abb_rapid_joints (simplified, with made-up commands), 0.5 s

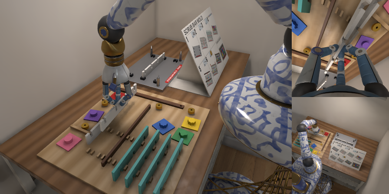R joints -38 47 -24 92 26 46 1, 538 184 89, 1 1 -100, 100 2 1, 2, tips 0 -13 146, 6 5 144, -4 5 145. Torso joints 576. Base. Camera 170 639 522, 40 -70 -59, -87 -48 -2
MoveAbsJ [-38.0,47.0,-24.5,92.4,25.6,45.6,1.1], v10, fine, tool0;
g_MoveTo 2.0;
Set_thumb [0.0,-12.7,145.6];
Set_index [6.2,4.9,143.7];
Set_middle [-3.8,5.2,144.9];
Set_torso [575.5];
Set_base [0.0,0.0,0.0];

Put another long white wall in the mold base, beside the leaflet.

MoveAbsJ [-26.6,41.0,-25.3,99.3,23.2,45.3,-10.2], v300, fine, tool0;
g_MoveTo 29.5;
Set_thumb [0.0,15.0,126.9];
Set_index [-21.0,-12.0,117.8];
Set_middle [26.0,-14.8,115.9];
Set_base [-0.1,0.1,0.0];
